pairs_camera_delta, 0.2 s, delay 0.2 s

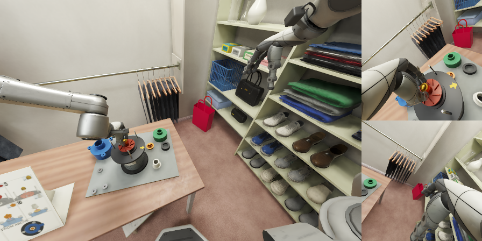R 260 -146 410, 0 74 68, -13 -67 73, 104, tips 9 -10 133, 25 112 135, 7 113 135, -11 113 131. L -282 100 597, 1 74 68, 23 66 -72, 24, tips 15 -31 134, 27 -71 136, 7 -73 135, -11 -46 61. Base. Camera 699, 0 -73 -68

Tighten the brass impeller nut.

R: position x=+1 y=+0 z=+1 | L: position x=+2 y=-1 z=+1 rotation rx=+0.2 ry=-39.0 rz=-35.3 grip=+8 thumb thumb_x=-1 thumb_y=+4 thumb_z=+0 index index_x=-1 index_y=-3 index_z=+0 middle middle_x=+0 middle_y=-3 middle_z=+0 ring ring_x=+0 ring_y=+2 ring_z=+10 | base forward=+0 left=+0 turn_left=+0.0
